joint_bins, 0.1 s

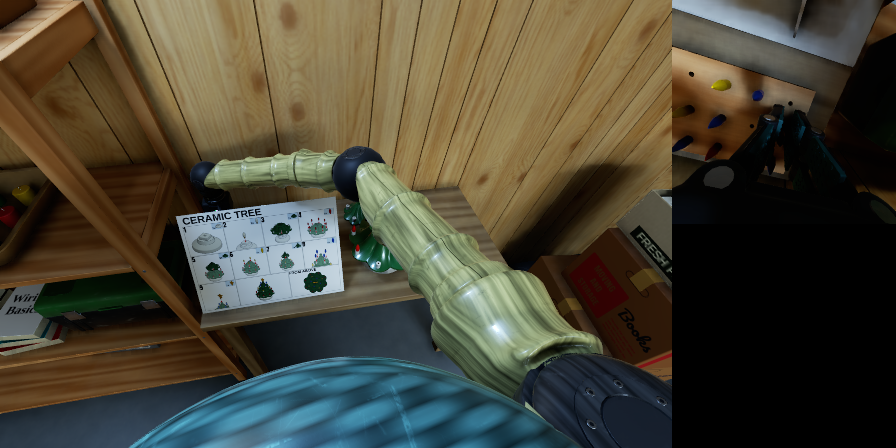R joints 78 5 77 57 87 71 63, 878 112 46, 0 0 -100, 16 99 0, 13. Torso joints 742. Base. Head -19 49. Camera 124 -25 847, 62 -21 -76, -32 -95 0

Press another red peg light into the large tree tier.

128 128 128 128 128 128 128 0 128 128 128 128 128 128
